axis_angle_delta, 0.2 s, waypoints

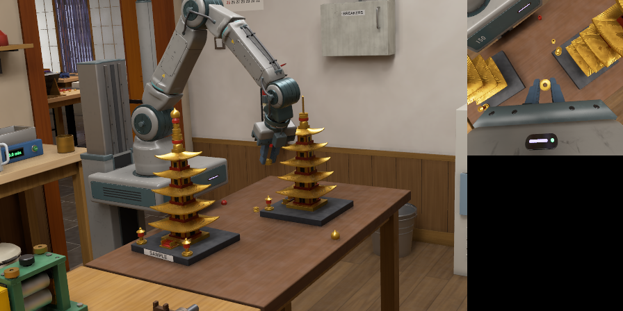R 448 27 222, -42 26 -87, 54 84 0, 21. Base. Camera 1372 -1443 631, -56 80 -22, 82 57 -6

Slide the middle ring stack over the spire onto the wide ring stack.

position: 1.0 13.2 12.5; rotation: 0.45 0.21 -0.87 0.5; gripper: 0.0
base: 0.0 0.0 0.0
